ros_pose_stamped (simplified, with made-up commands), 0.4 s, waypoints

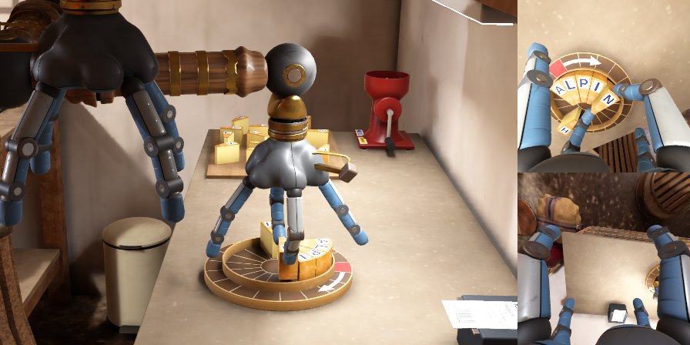R 757 -201 310, 0 0 -100, 0 100 0, 195, tips 0 -110 179, 109 0 179, 0 109 179, -109 0 179. L 697 206 86, 0 0 -100, 76 -65 0, 55, tips 0 37 178, 128 0 172, 0 -38 178, -116 0 177. Base. Camera 1370 -680 573, -60 73 -31, 77 64 1
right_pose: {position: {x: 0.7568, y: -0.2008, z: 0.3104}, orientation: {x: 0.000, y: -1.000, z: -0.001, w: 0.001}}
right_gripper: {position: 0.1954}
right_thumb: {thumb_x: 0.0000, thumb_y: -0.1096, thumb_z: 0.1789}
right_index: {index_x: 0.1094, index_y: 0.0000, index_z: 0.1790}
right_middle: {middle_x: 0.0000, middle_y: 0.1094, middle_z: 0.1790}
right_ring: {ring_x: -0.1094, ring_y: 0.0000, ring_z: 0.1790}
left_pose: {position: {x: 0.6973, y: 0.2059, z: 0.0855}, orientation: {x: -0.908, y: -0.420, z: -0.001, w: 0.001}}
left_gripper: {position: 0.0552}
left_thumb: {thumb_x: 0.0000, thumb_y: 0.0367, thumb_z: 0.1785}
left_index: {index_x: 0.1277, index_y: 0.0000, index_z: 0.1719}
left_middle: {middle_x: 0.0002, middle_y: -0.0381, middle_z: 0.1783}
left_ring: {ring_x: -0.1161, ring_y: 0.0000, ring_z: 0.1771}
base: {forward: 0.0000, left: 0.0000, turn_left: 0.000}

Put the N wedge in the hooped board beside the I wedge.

right_pose: {position: {x: 0.7567, y: -0.2010, z: 0.3103}, orientation: {x: 0.000, y: -1.000, z: 0.000, w: 0.001}}
left_pose: {position: {x: 0.6989, y: 0.2070, z: 0.0675}, orientation: {x: -0.908, y: -0.420, z: -0.003, w: 0.001}}
left_gripper: {position: 0.0406}
left_thumb: {thumb_x: 0.0000, thumb_y: 0.0295, thumb_z: 0.1757}
left_index: {index_x: 0.1290, index_y: 0.0000, index_z: 0.1714}
left_middle: {middle_x: 0.0003, middle_y: -0.0276, middle_z: 0.1746}
left_ring: {ring_x: -0.1160, ring_y: 0.0000, ring_z: 0.1772}
